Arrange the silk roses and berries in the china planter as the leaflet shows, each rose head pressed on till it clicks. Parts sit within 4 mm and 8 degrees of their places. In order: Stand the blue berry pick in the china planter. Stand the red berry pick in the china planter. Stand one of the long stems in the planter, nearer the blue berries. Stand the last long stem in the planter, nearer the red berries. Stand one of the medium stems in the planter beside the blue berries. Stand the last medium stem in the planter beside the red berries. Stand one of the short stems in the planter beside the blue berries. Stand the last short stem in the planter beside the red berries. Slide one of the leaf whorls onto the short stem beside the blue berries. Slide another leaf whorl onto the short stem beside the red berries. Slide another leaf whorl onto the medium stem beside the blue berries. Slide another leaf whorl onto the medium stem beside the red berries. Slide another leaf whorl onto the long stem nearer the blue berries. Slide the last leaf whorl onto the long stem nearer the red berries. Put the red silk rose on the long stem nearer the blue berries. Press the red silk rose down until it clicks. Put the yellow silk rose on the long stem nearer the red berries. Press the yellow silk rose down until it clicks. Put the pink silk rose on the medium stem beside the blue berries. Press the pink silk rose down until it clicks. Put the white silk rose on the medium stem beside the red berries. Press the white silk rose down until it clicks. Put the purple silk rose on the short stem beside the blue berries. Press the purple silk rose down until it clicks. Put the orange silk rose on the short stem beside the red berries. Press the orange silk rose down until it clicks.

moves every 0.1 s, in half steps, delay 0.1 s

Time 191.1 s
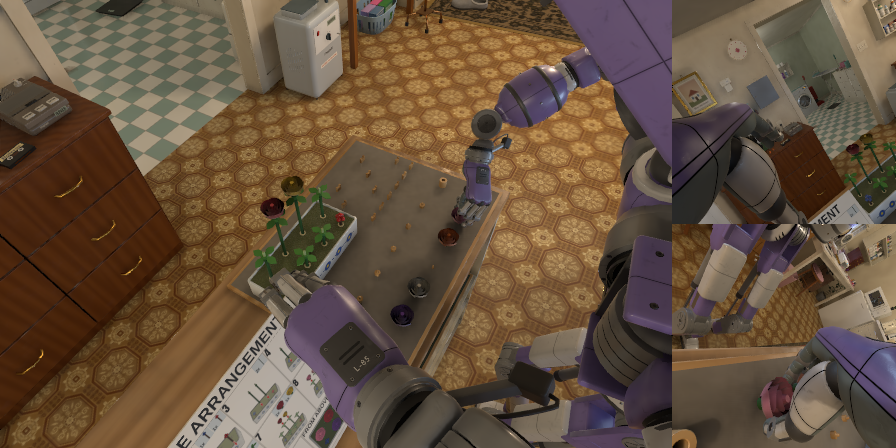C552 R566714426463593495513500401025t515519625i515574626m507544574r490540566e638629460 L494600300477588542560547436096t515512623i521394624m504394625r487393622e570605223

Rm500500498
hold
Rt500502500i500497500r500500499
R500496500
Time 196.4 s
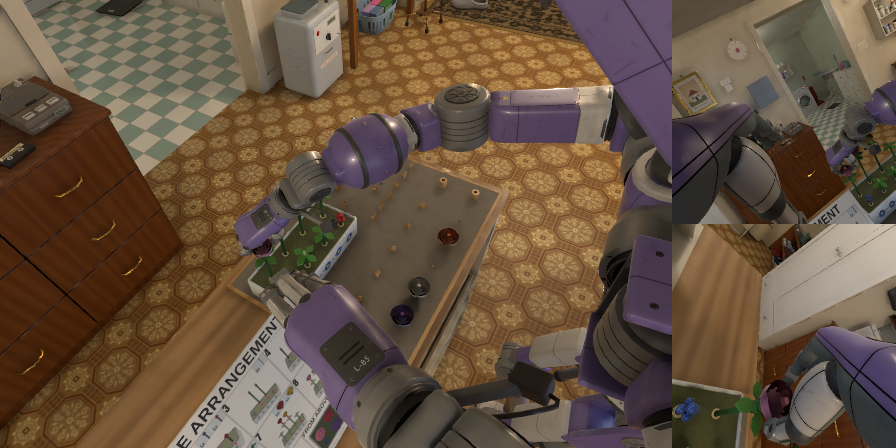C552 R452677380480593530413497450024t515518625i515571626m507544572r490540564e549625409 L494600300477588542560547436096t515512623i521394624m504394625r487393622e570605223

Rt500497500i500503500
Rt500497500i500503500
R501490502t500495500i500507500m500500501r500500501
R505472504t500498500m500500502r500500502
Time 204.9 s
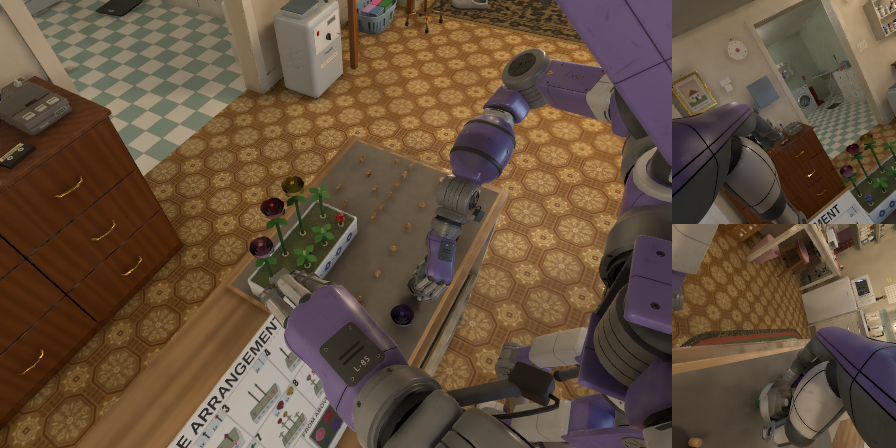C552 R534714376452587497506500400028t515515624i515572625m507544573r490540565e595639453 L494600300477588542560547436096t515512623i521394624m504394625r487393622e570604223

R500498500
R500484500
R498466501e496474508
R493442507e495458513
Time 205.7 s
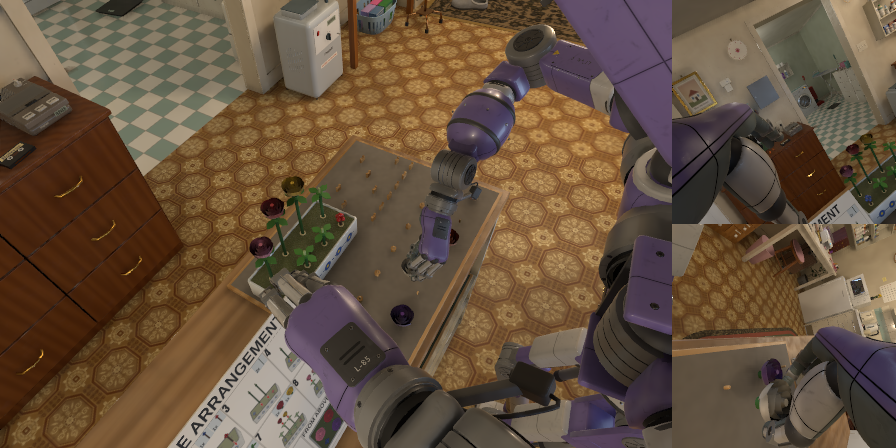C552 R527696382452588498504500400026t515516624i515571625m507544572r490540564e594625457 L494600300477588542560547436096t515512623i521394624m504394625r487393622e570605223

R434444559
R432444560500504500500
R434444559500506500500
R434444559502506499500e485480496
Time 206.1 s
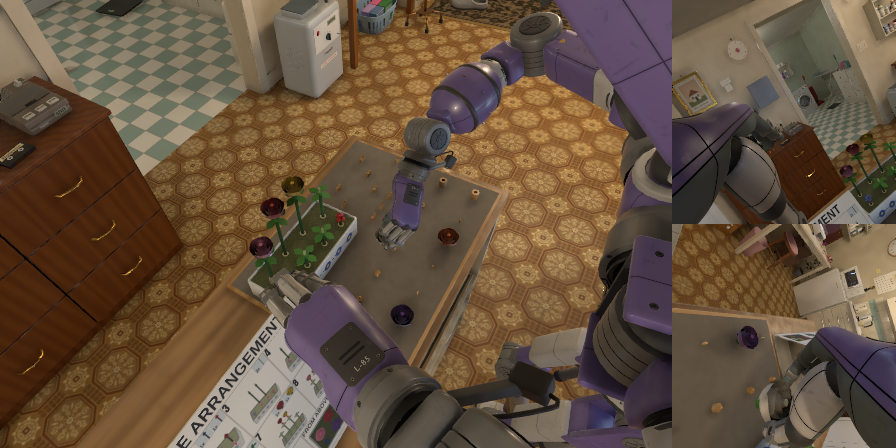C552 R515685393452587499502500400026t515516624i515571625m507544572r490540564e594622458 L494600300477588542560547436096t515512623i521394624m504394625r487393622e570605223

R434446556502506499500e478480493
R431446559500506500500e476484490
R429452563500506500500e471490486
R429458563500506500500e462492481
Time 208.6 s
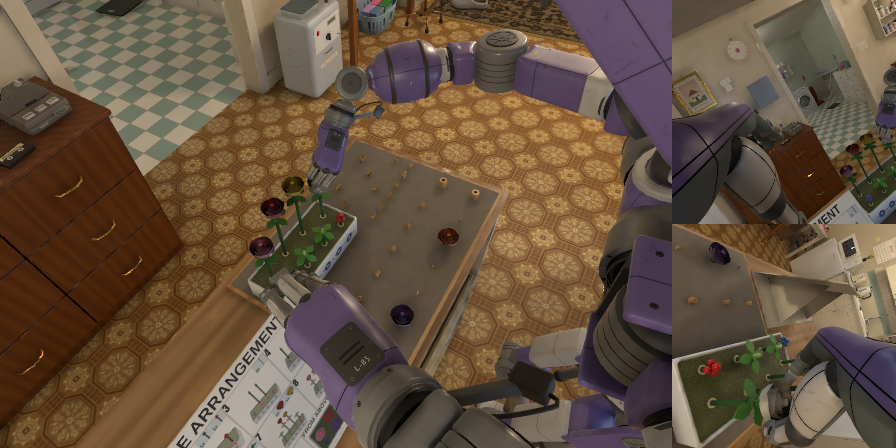C552 R480677423454588507493504400025t515516624i515570625m507544572r490540564e573622445 L494600300477588542560547436096t515512623i521394624m504394625r487393622e570605223

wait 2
R500498500
Rt500501500i500499500
R500498500t500499500i500501500
Rt500498500i500502500
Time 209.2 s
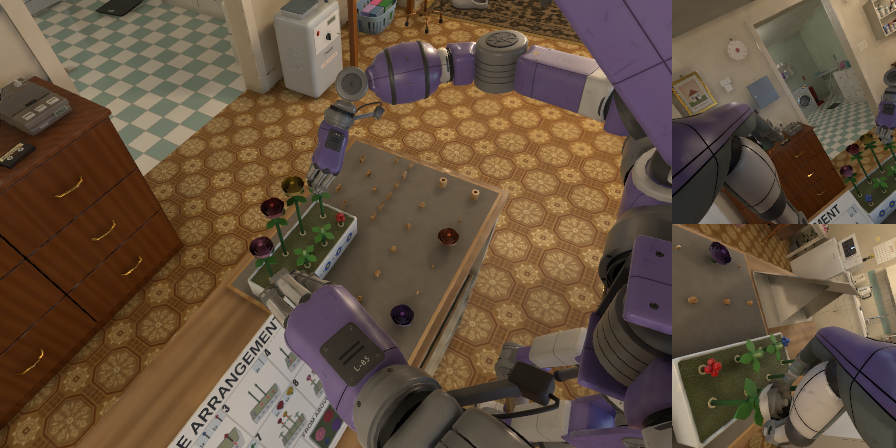C552 R480677423454588507493504400025t515516624i515571625m507544572r490540564e573622445 L494600300477588542560547436096t515512623i521394624m504394625r487393622e570605223

Rt500497500i500502500
R500496500t500497500i500503500
R500480503t500497500i500504500
R503466510t500499500i500506500m500500501r500500501e503476505
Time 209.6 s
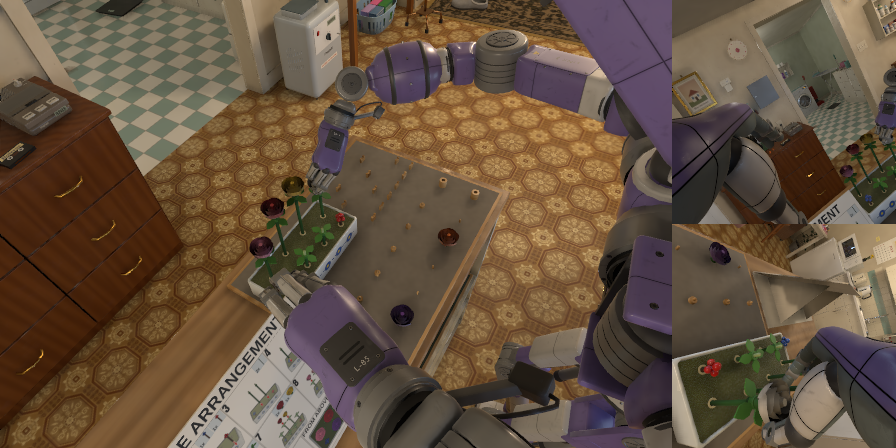C552 R480676423454588507493504400029t515514624i515573625m507544572r490540564e573622445 L494600300477588542560547436096t515512623i521394624m504394625r487393622e570605223

R505468531t500502500m500500502r500500502
R506480547
R505502538
R502512520r500500501
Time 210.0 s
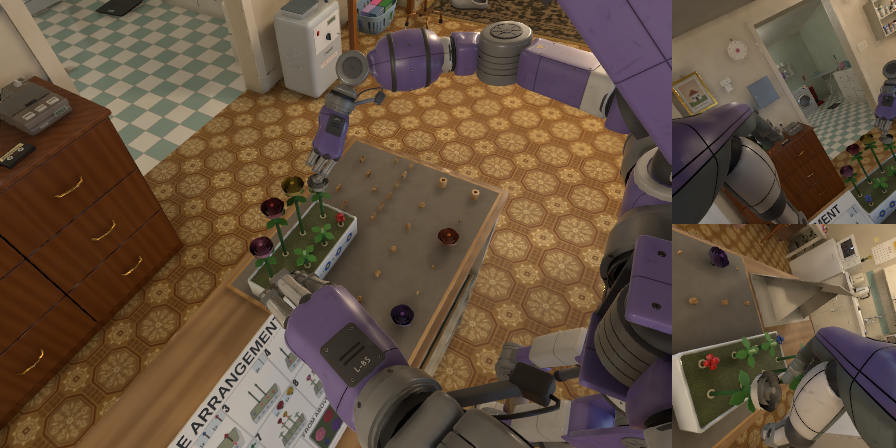C552 R481670430454588507493504400032t515514624i515579625m507544573r490540565e574619446 L494600300477588542560547436096t515512623i521394624m504394625r487393622e570604223

R500516507m499500501
R501514504
R501516504
R499520506
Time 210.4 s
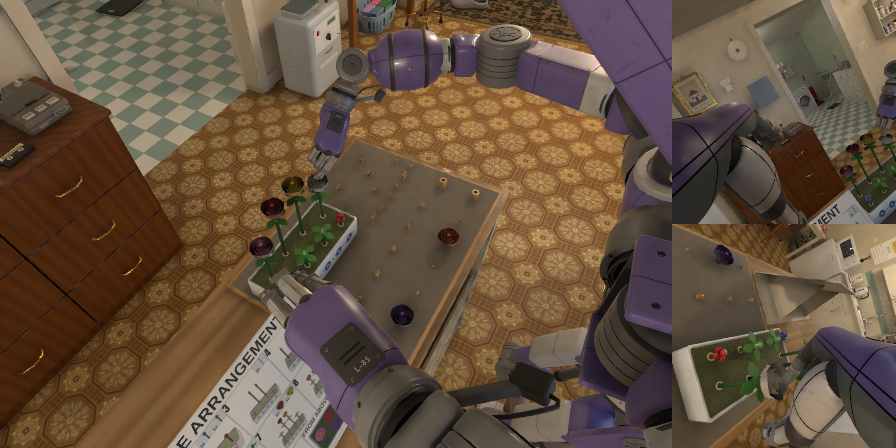C552 R481672432453588506493503400031t515515624i514579625m506543574r490540566e574620446 L494600300477588542560547436096t515512623i521394624m504394625r487393622e570604223

R499526506i502499500
R501528504
R501528504i503497500
R501524504
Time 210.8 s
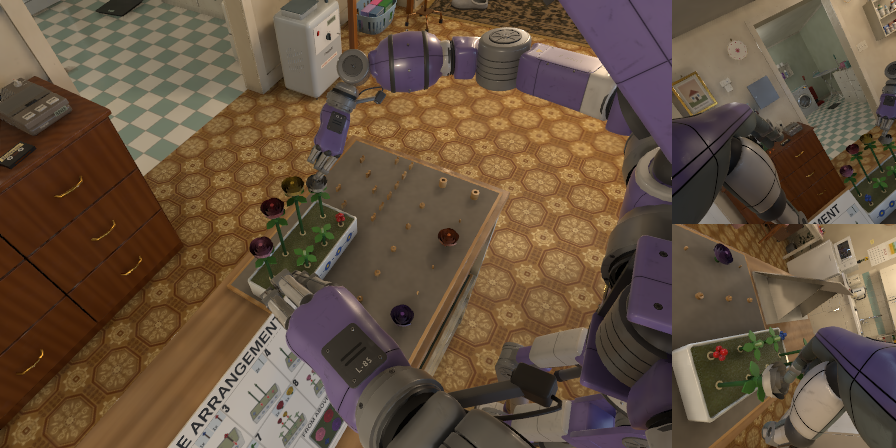C552 R481673432452588505493502400032t515515624i513581625m506543574r490540566e574621446 L494600299477588542560547436096t515512623i521394624m504394625r487393622e570604222

R501518502i504495501
R501510502
R500506500i504495502
R502502499i504496501
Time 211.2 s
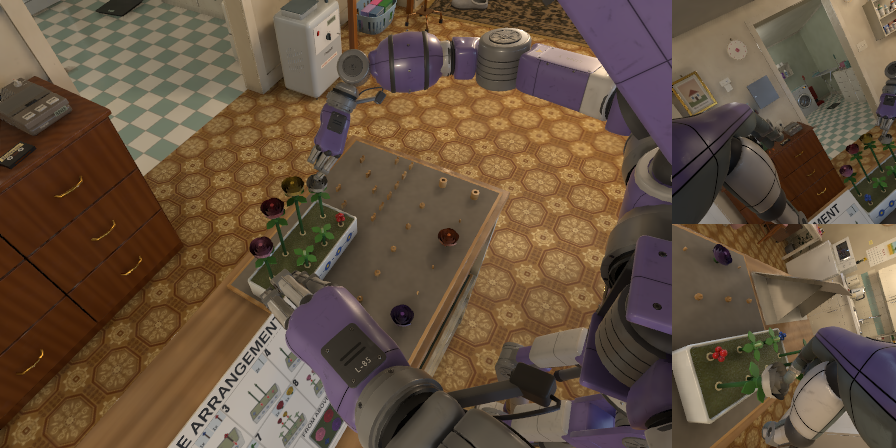C552 R481673432453588505493502400031t515515624i514579625m506543574r490540566e574621446 L494600300477588542560547436096t515512623i521394624m504394625r487393622e570604223

R502500499i503497501
R500498500
R499496498i501500500
R499494498
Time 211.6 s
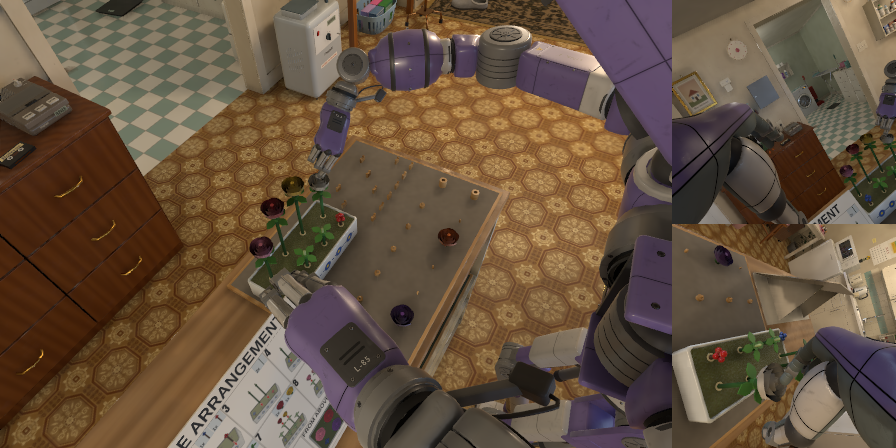C552 R481672432454588506493503400030t515515624i517576626m506544574r490540566e574620446 L494600300477588542560547436096t515512623i521394624m504394625r487393622e570604223

R500484500i499502500
R500478500i498503500
R500484500
Ri498501499
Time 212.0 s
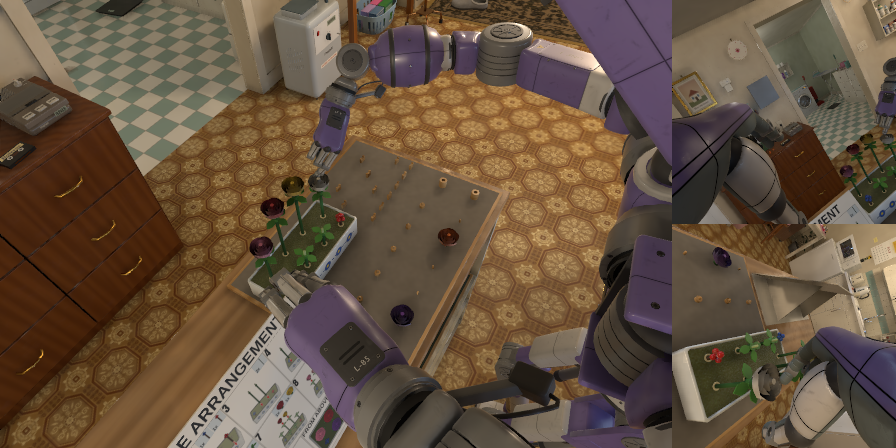C552 R481669432454588507493504400030t515515624i517577626m506544574r490540566e574619446 L494600300477588542560547436096t515512623i521394624m504394625r487393622e570604223

hold
hold
R515490480499506498500t500495500i500506500e520484518
R530480456499510498500t500489500i500511500e539474531
R547482435499514498500e551472537
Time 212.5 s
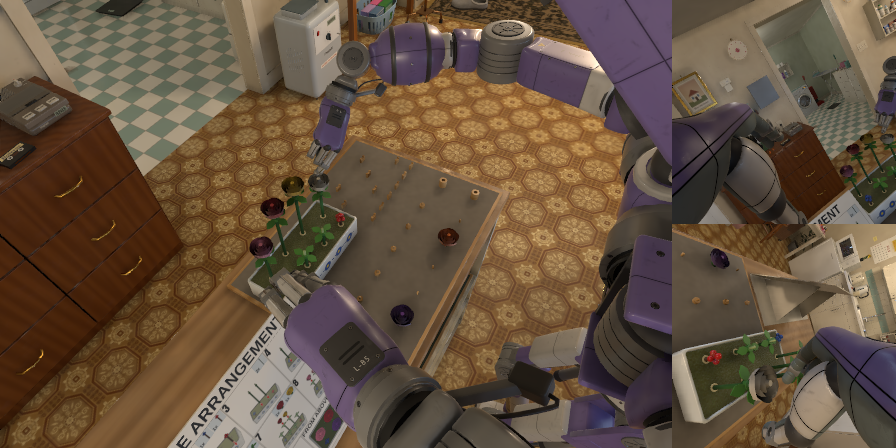C552 R482668430454589507491504400032t515515624i515579625m506544574r490540566e576617448 L494600300477588542560547436096t515512623i521394624m504394625r487393622e570604223

R558492420498518497500i500506500e550474533
R562502412496520498500e543474526
R560504408496520498500e532468517
R558520410495520496500e515470507
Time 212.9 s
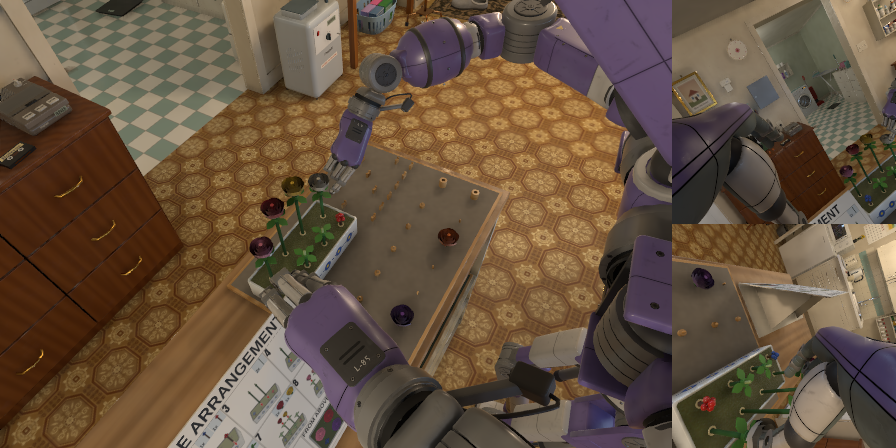C552 R495665413457589513477503403047t515504624i515589625m506544574r490540566e587609455 L494600300477588542560547436096t515512623i521394624m504394625r487393622e570605223

R556530409495520496500
R550540411497520495500
R548550412497522495500
R544558413495522496500
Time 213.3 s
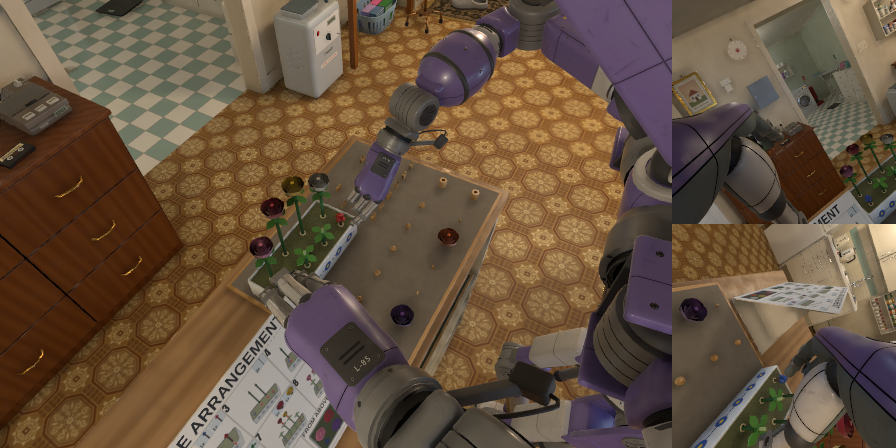C552 R506672394461591518463502407047t515504624i515590625m506544574r490540566e585605454 L494600300477588542560547436096t515512623i521394624m504394625r487393622e570605223

R540562418496522498500
R537562420496522498500
R537560420496522498500
R535562419497520500500
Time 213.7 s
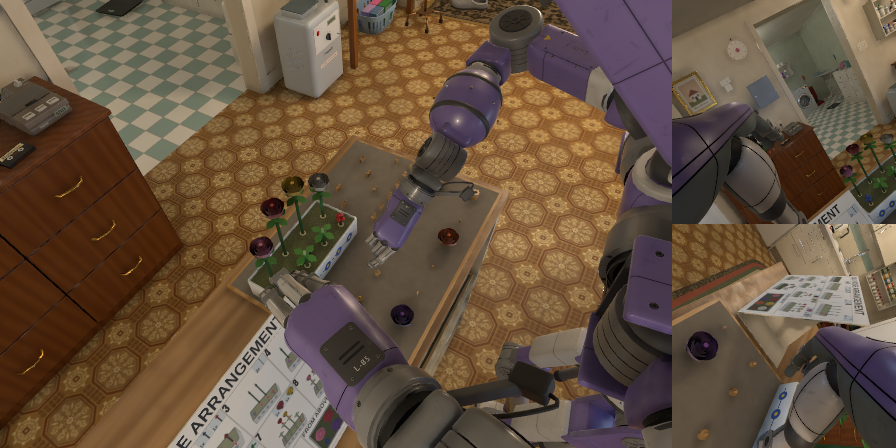C552 R514684379466592521450501413047t515504624i515590625m506544574r490540566e580617451 L494600300477588542560547436096t515512623i521394624m504394625r487393622e570605223

R533562422499520498500
R530566432499518498500
R525568448497514500500
R517566468
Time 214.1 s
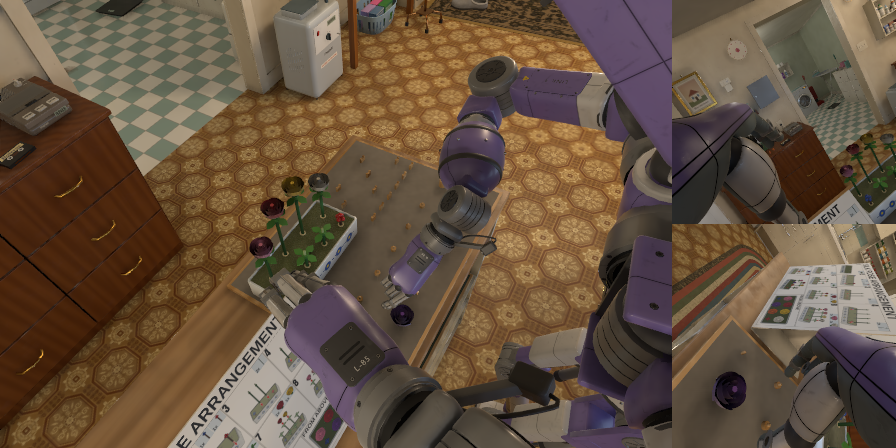C552 R521697363471593524438500422047t515504624i515590625m506544574r490540566e573637441 L494600300477588542560547436096t515512623i521394624m504394625r487393622e570605223

R508552487500502500500e503534483
R502530499e501512492
R500510500
hold
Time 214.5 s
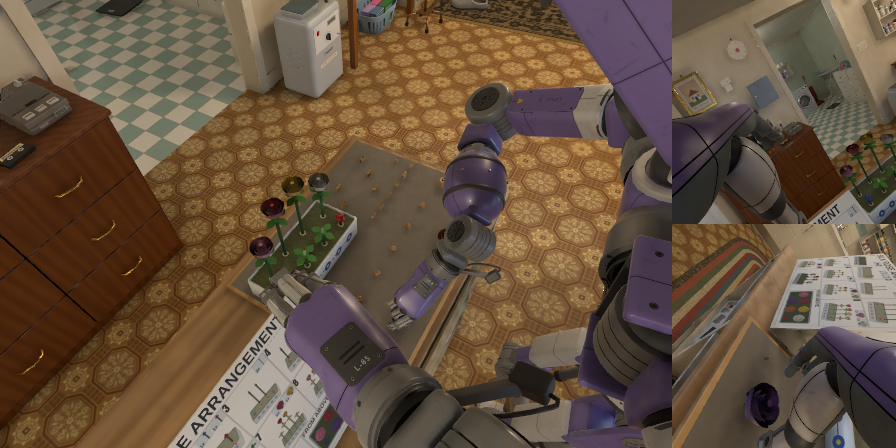C552 R523708359472593524435500424047t515504624i515590625m506544574r490540566e573645436 L494600300477588542560547436096t515512623i521394624m504394625r487393622e570604223

hold
R500516500t500505500i500497500
R501528502t500510500i500491500
R501530502t500514500i500487500
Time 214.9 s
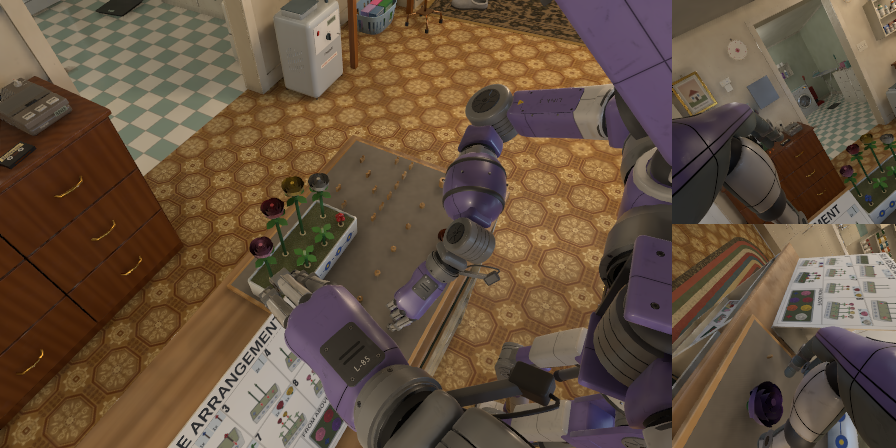C552 R524711359472593524435500424042t515508624i515586625m506544574r490540566e574647435 L494600300477588542560547436096t515512623i521394624m504394625r487393622e570604223

R500522500t500512500i500488500
Rt500510500i500488500
R500504500t500508500i500495500
Rt500497500i500499500
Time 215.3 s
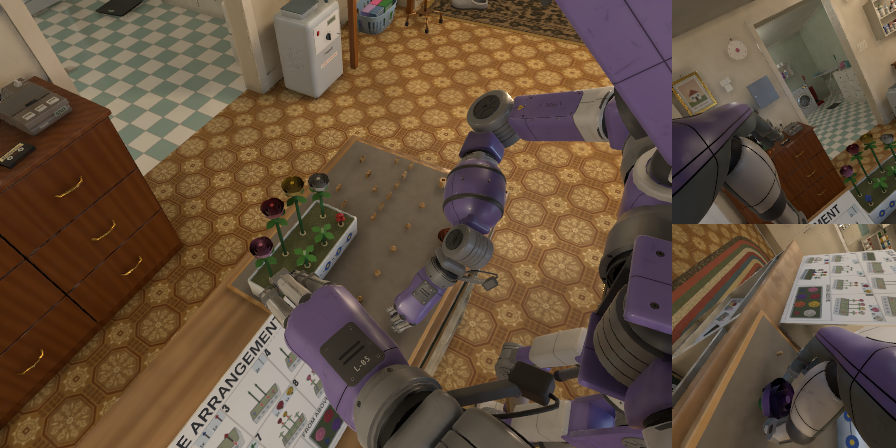C552 R524714359472593524435500424025t515519624i515575626m506543574r490540566e575649435 L494600300477588542560547436096t515512623i521394624m504394625r487393622e570604223

Rt500498500i500499500m500500499r500500499
Rm500500498r500500498
Rt500502500i500496500
Rm500500498
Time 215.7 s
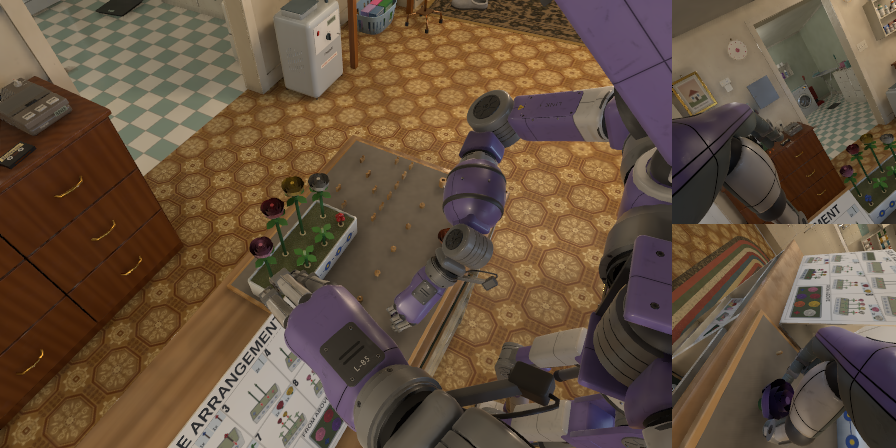C552 R524714359472593524435500424027t515517624i515574626m506543573r490540565e575649435 L494600300477588542560547436096t515512623i521394624m504394625r487393622e570604223

R500496500r500500499
R500482500t500503500
R498462501
R487440506500502500500i500497499e484460512
R473424514500504500500e478444513
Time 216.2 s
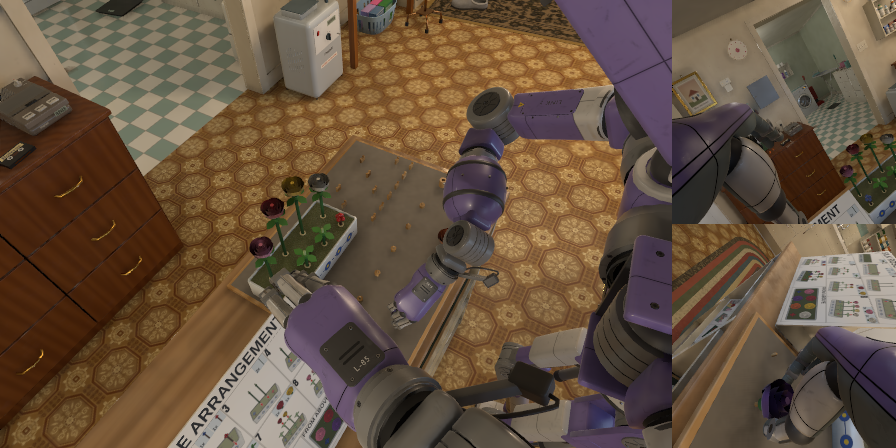C552 R523709359472593524435500424025t515518625i515573626m506543571r490540564e573645436 L494600300477588542560547436096t515512623i521394624m504394625r487393622e570605223

R446426528500508500500e478440513
R426436540500510500500e481442511
R415444546500512500500
R413446547500512500500
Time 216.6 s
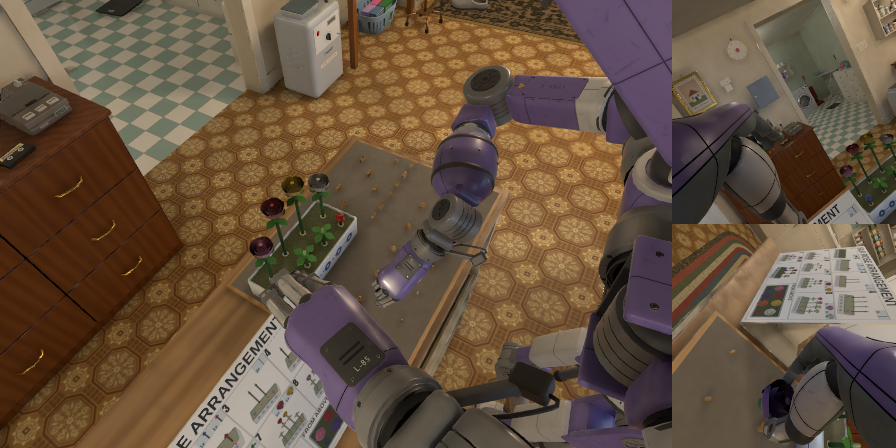C552 R513695364473593525432500427025t515518625i515573625m506543571r490540564e570635439 L494600300477588542560547436096t515512623i521394624m504394625r487393622e570605223

R411448548500512500500
R410450549500512500500
R408456550500512500500e479458488
R410464549500512500500e477464482
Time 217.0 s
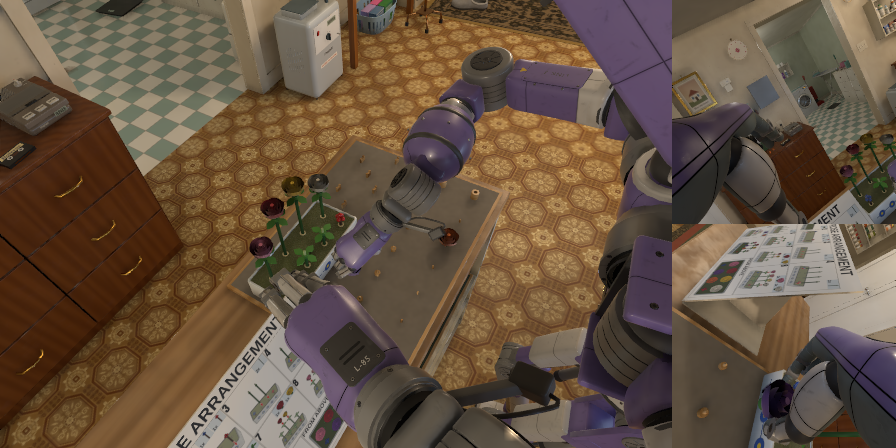C552 R493683376476593528425500434024t515518625i515572625m506543571r490540564e565624437 L494600300477588542560547436096t515512623i521394624m504394625r487393622e570605223

R411472551500512500500e477474477
R419482548500510500500
R439498536498508501500
R462516522
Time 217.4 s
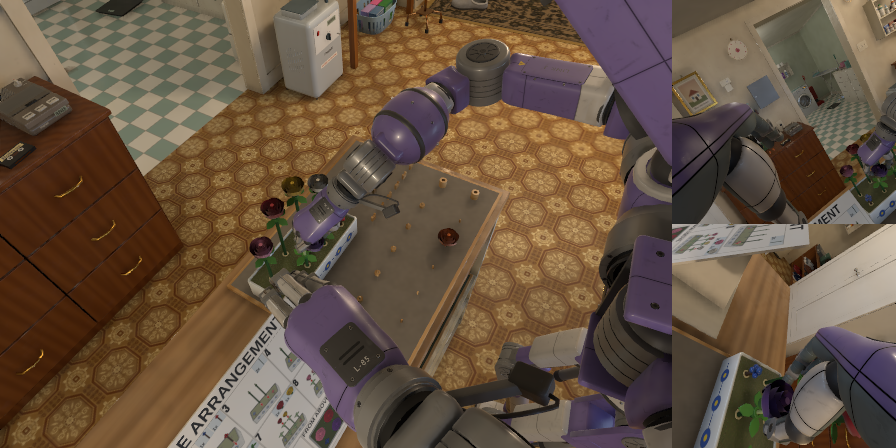C552 R475678386479593529420501440024t515518625i515572625m506543571r490540564e561620432 L494600300477588542560547436096t515512623i521394624m504394625r487393622e570604223

R483522510501502502500
R494518502
R500514500
R501510502
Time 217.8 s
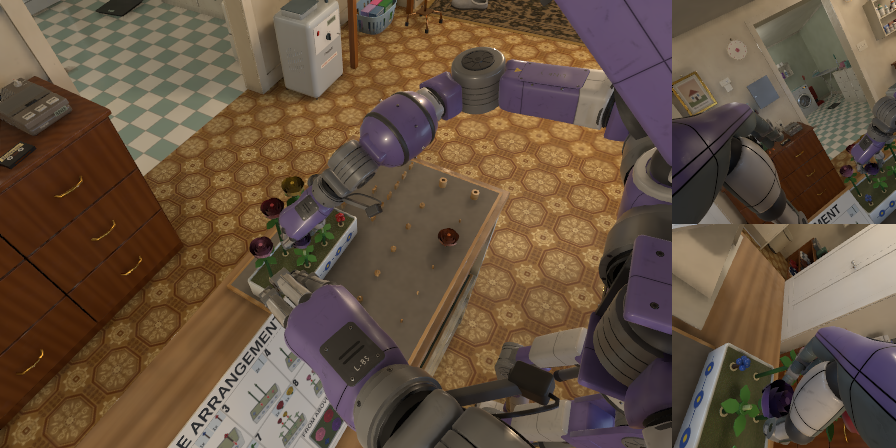C552 R471682388479593530419500442024t515519625i515572625m506543571r490540564e560623431 L494600300477588542560547436096t515512623i521394624m504394625r487393622e570604223

hold
hold
hold
R502506499500500497500
R503512498502500496500
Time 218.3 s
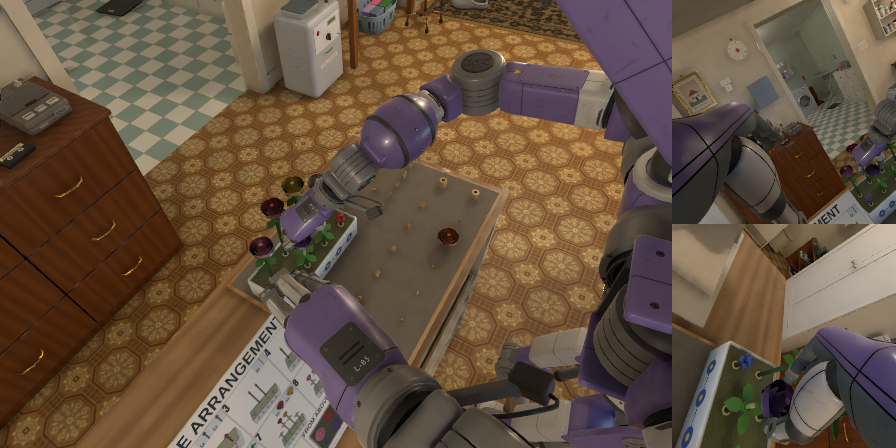C552 R471683388479593530419500442024t515519625i515572625m506543571r490540564e560623431 L494600300477588542560547436096t515512623i521394624m504394625r487393622e570604223

R502512499
R500508500502500499500
R500508500
R500510500
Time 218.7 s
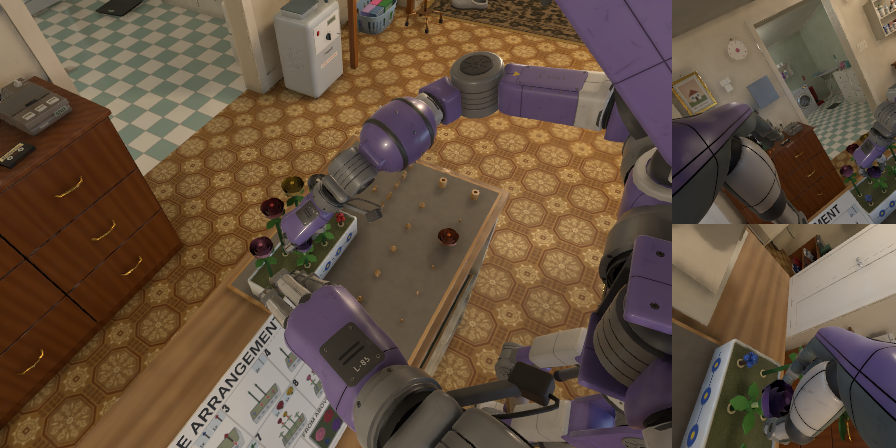C552 R472685388480593531419502442024t515519625i515572625m506543571r490540564e560624430 L494600300477588542560547436096t515512623i521394624m504394625r487393622e570604223

R500512500
R500514500
R502510499
hold
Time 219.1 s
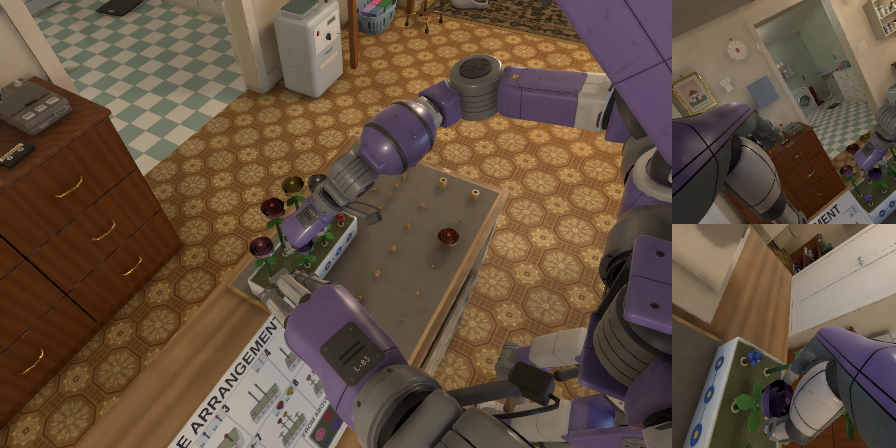C552 R472688388481593531419503442024t515519625i515572625m506543571r490540564e560625430 L494600300477588542560547436096t515512623i521394624m504394625r487393622e570604223

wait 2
Rt500501500i500499500
R500498500t500499500i500500501
Ri500501500
Rt500498500i500502500
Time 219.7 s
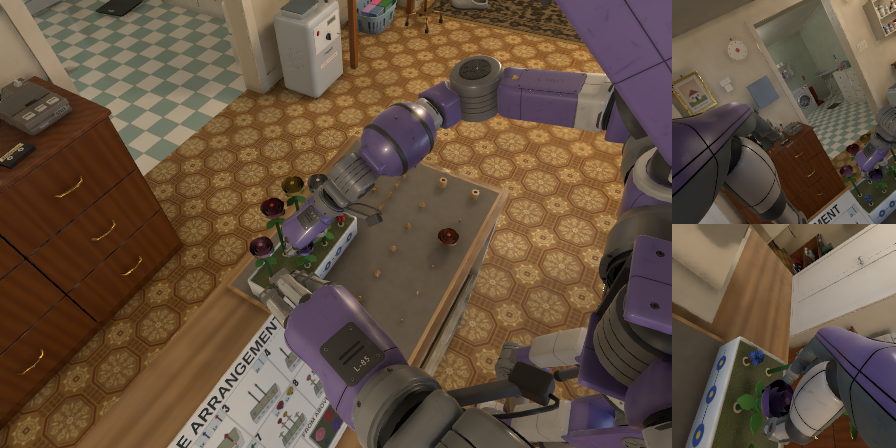C552 R472688388481593531419503442025t515518625i515573626m506543571r490540564e560626430 L494600300477588542560547436096t515512623i521394624m504394625r487393622e570604223

Rt500497500i500502499
R500496500t500497500i500503500
R501482502i500503500m500500501r500500501
R507466507i500503500m500500502
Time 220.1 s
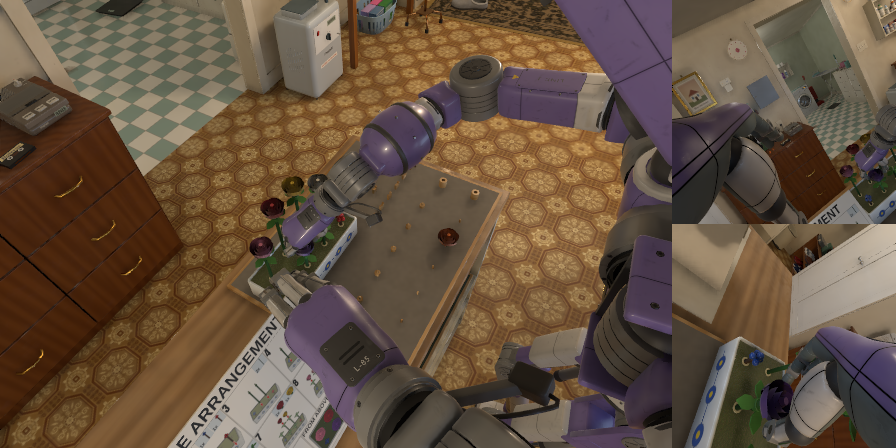C552 R472688388481593531419503442028t515516625i515575625m506543571r490540564e560625430 L494600300477588542560547436096t515512623i521394624m504394625r487393622e570604223

R523466518r500500502e515474528
R536478526m500500502
R531498522i500501500
R518512514
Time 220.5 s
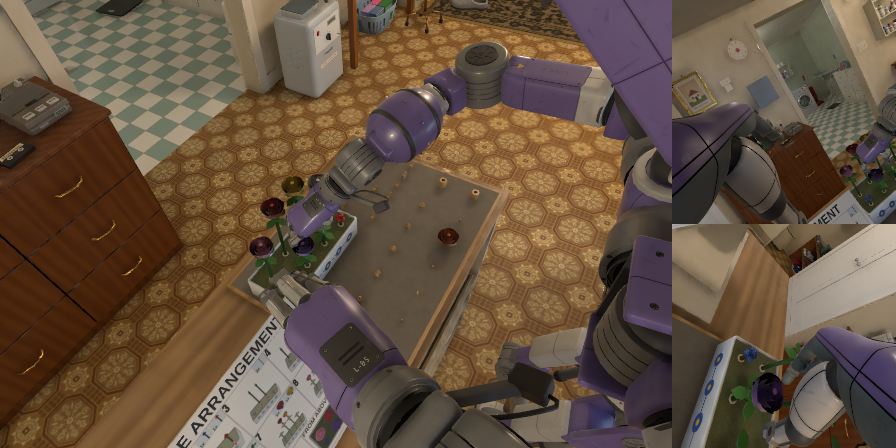C552 R477681392480593531419502442031t515515625i515578625m506543574r490540565e564621436 L494600300477588542560547436096t515512623i521394624m504394625r487393622e570605223

R506518505
R502516503
R504516502
R505520504
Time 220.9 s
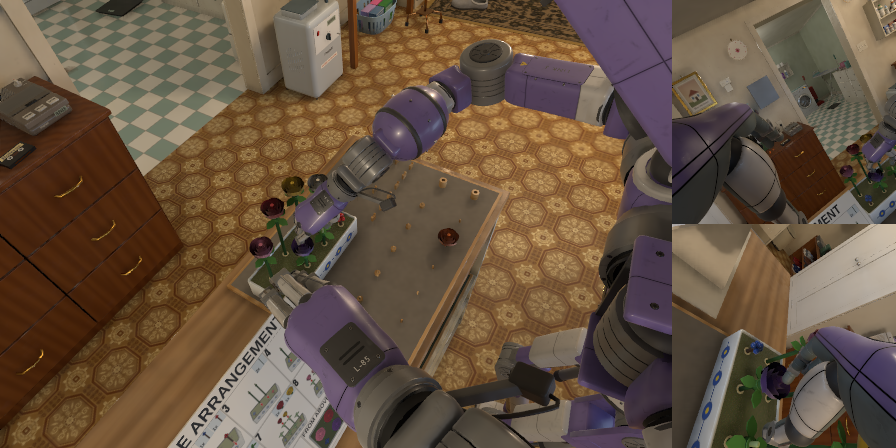C552 R478683393480593531419502442031t515515625i514578625m506543574r490540566e565623437 L494600300477588542560547436096t515512623i521394624m504394625r487393622e570605223

R503524505i501500501
R503528505
R503528505i502499501
Ri503497501
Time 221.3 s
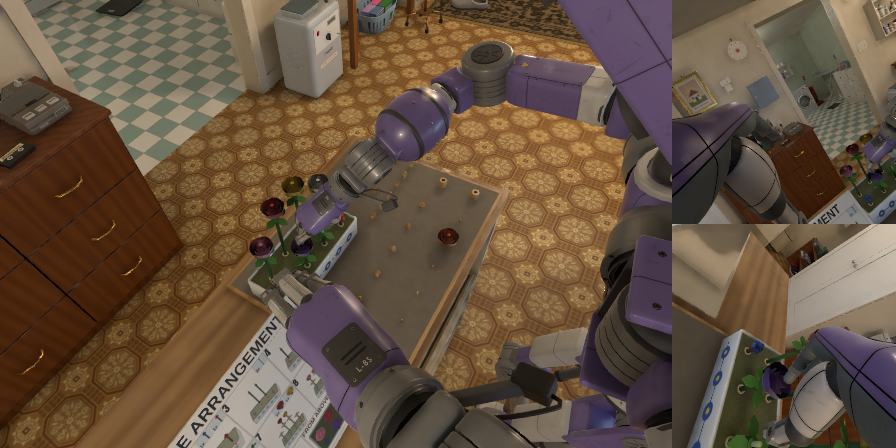C552 R479684393478593530419500441032t515515625i513581625m506543574r490540566e566624438 L494600300477588542560547436096t515512623i521394624m504394625r487393622e570604223

R502518503
R501512502i504496501
R500506500i504495501
R500502500
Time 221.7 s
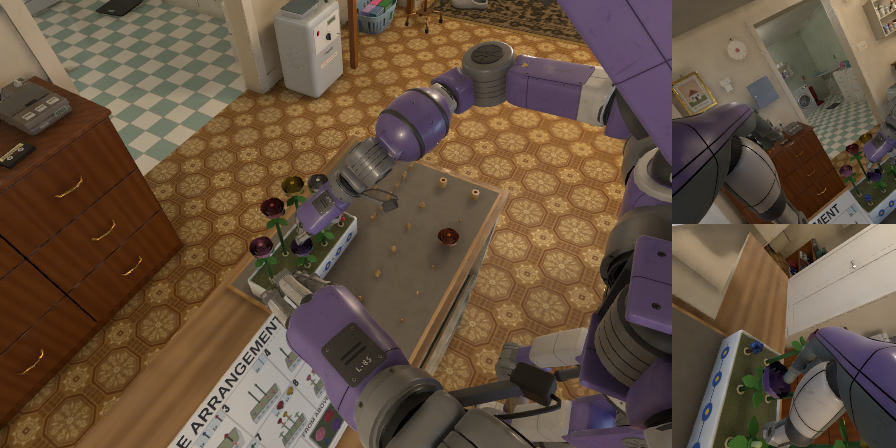C552 R478684393478593530419500442032t515515625i514580625m506543574r490540566e566624438 L494600300477588542560547436096t515512623i521394624m504394625r487393622e570605223

R500500500
R499498498i502498500
R499496498
R499492498i501500500
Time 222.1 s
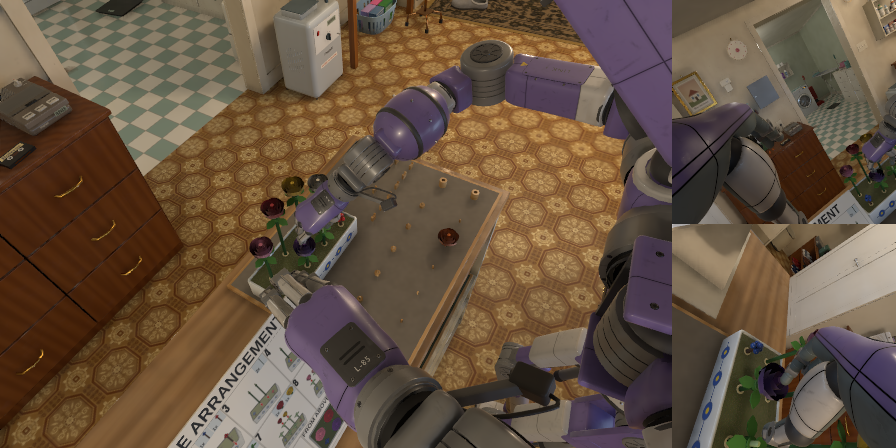C552 R479683393480593531419502442030t515514625i517576626m506543574r490540566e565623437 L494600300477588542560547436096t515512623i521394624m504394625r487393622e570605223

R500484500i499502500
R500480500i498503500
R500486500
R500494500
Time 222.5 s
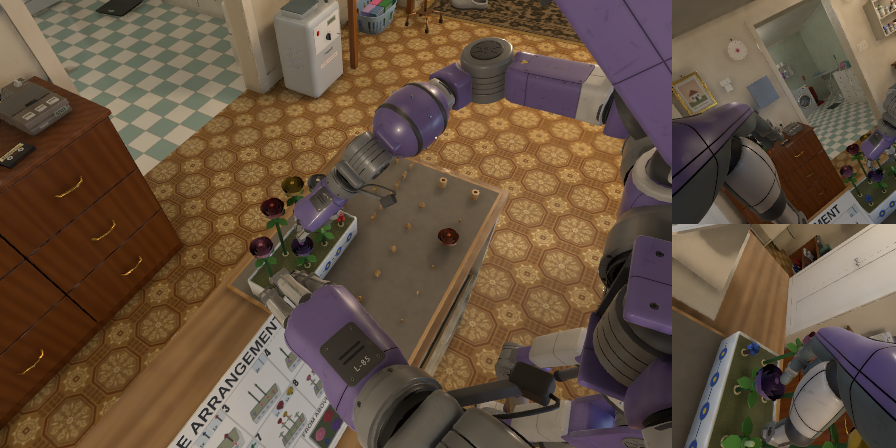C552 R478680393480593531419502442031t515515625i516577626m506543574r490540566e565621437 L494600300477588542560547436096t515512623i521394624m504394625r487393622e570605223

hold
hold
hold
hold
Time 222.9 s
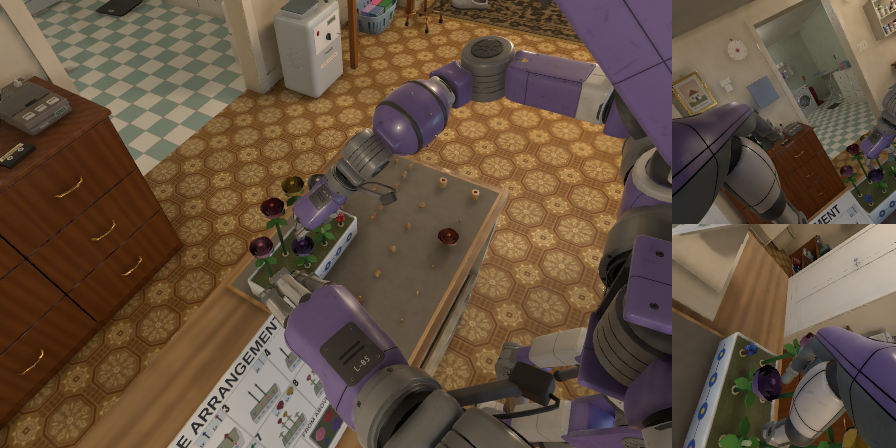C552 R479679393481593531419502442031t515515625i516579626m506543574r490540566e565621438 L494600300477588542560547436096t515512623i521394624m504394625r487393622e570605223

hold
hold
hold
R523488505500496500500t500495500i499505500e516486518
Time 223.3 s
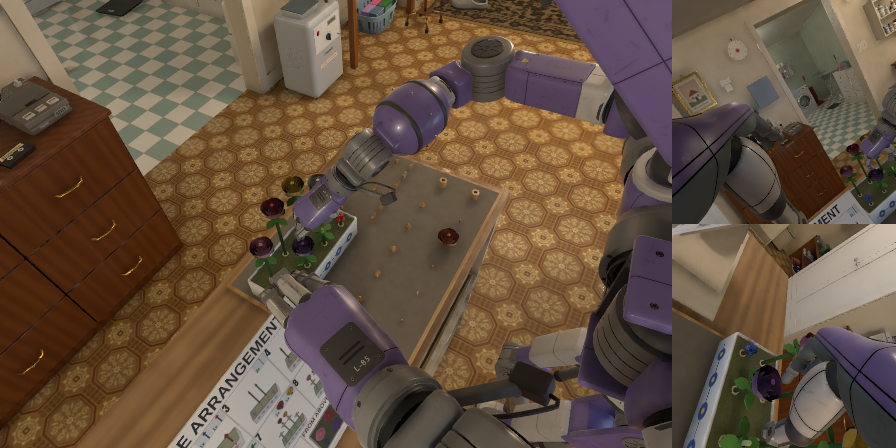C552 R478679393481593531419502442031t515515625i516579626m506543574r490540566e565621438 L494600300477588542560547436096t515512623i521394624m504394625r487393622e570605223

R551478513501492502500t500490500i499511500e536480541
R578484523502488503500t500490500e559486556
R598498528502484503500e577496563
R603508528502484503500e584502560
